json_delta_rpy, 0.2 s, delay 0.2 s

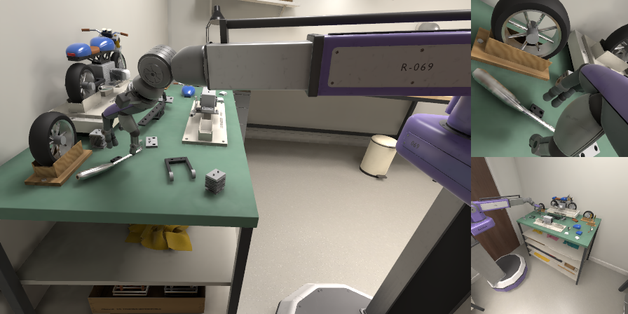R 774 -173 911, 0 0 -100, 88 -47 0, 50, tips 15 15 122, 24 80 123, 7 80 123, -9 32 78, -18 32 71. Base. Camera 566 376 1201, -11 -87 -48, -99 7 11

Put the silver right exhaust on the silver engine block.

{"arm": {"position": {"x": 11.4, "y": 13.9, "z": 7.6}, "rotation": {"roll": 3.0, "pitch": 0.5, "yaw": 0.0}, "grip": 0.38, "index": {"index_x": 0.0, "index_y": -5.3, "index_z": 0.0}, "middle": {"middle_x": 0.0, "middle_y": -2.2, "middle_z": 0.0}}}
